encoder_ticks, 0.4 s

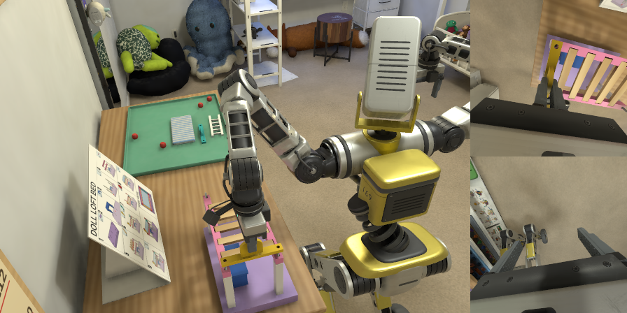R joints -5 115 28 116 -58 97 -145, 320 -338 220, 0 0 -100, 0 -100 0, 110. L joints 164 33 23 107 37 79 -80, -179 448 243, 0 0 -100, 100 1 0, 7. Torso joints 236. Base. Camera -727 564 913, 79 -14 -60, -23 -97 -8
1996,3356,2362,3367,1391,3157,401,110,3911,2420,2315,3269,2465,2944,1135,7,236,0,0,2048

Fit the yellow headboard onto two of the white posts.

1996,3355,2362,3367,1391,3157,401,110,3913,2424,2322,3280,2471,2928,1131,0,236,0,0,2048
